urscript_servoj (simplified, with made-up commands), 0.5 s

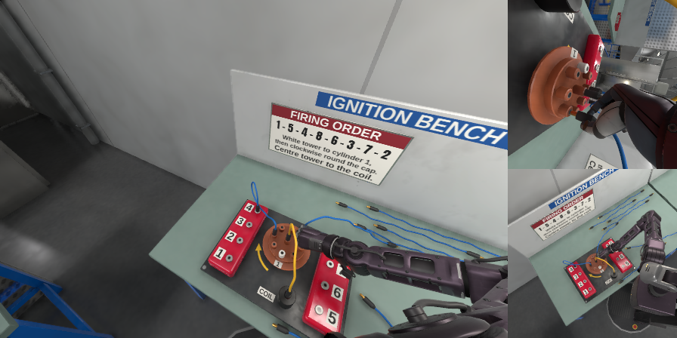R joints 3 72 -55 113 -54 -14 39, 393 -248 950, 78 -18 -60, 18 98 -6, 4, tips 14 28 104, 13 51 106, 6 38 52, -8 36 46, -18 35 42. Torso joints 845. Base. Camera 129 -21 1568, 68 -15 -72, -22 -98 0
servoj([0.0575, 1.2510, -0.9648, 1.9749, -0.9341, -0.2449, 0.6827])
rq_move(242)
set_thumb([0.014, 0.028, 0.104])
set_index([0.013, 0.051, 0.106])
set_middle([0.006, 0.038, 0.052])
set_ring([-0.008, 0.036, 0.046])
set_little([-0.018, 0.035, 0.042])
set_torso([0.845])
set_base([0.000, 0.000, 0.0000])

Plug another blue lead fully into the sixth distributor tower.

servoj([0.0484, 1.2307, -0.9606, 1.9532, -0.9540, -0.2459, 0.6802])
rq_move(254)
set_thumb([0.013, 0.039, 0.101])
set_index([0.015, 0.040, 0.102])
set_ring([-0.009, 0.035, 0.047])
set_base([0.000, 0.000, -0.0002])
